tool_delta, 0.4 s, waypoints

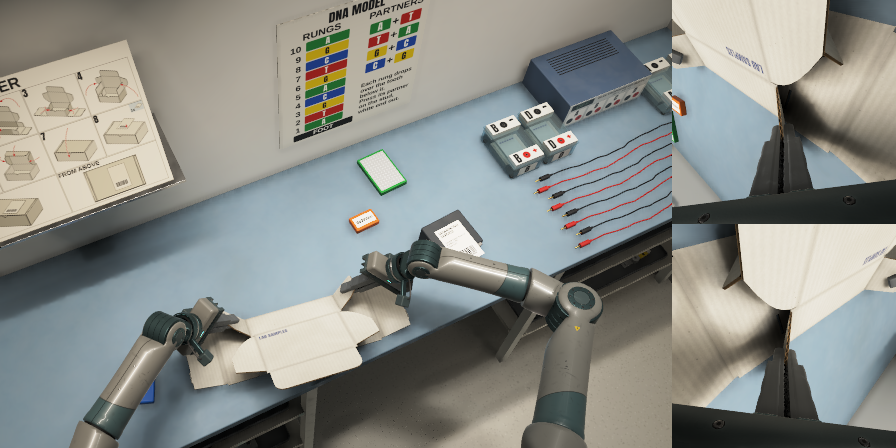R 106 1639 822, -62 78 9, -77 -63 14, 2. L -171 1637 730, 45 77 45, -52 63 -57, 2. Base. Camera 1685, 4 85 52, 100 -5 0

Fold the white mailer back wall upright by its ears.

R483497504508528572498 L482503505492528428498 B500500500
